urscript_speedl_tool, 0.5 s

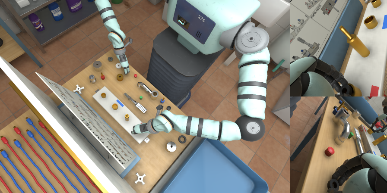R -44 870 526, 0 100 0, 33 0 -95, 16, tips 14 29 102, 19 58 104, 5 57 104. L 43 818 154, 0 100 1, 98 -1 20, 13, tips 13 -25 104, 20 -51 106, 5 -50 105. Base. Camera 881, 8 92 38, 100 -9 0

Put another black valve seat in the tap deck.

speedl(in_tool([0.000, 0.001, 0.002, 0.00, 0.00, 0.00]), a=5) # right
rq_move(140) # right
set_thumb([-0.001, -0.024, 0.001]) # right
set_index([0.001, 0.005, 0.001]) # right
set_middle([0.000, 0.007, 0.002]) # right
speedl(in_tool([0.000, 0.000, 0.000, 0.00, 0.00, 0.00]), a=5) # left
rq_move(255) # left
set_thumb([0.000, 0.000, 0.000]) # left
set_index([0.000, 0.000, 0.000]) # left
set_middle([0.000, 0.000, 0.000]) # left
set_base([0.000, 0.000, 0.000])
